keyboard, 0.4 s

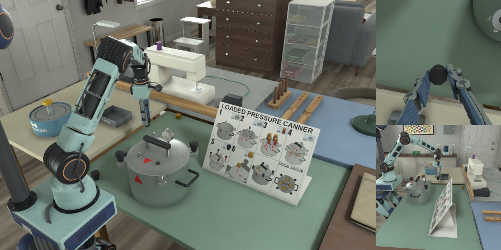R -219 767 1298, 0 100 0, -13 0 -99, 34. Base. Camera 1692, -2 53 85, 100 4 0

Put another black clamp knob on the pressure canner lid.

> d20 r39 s53 q29 x10
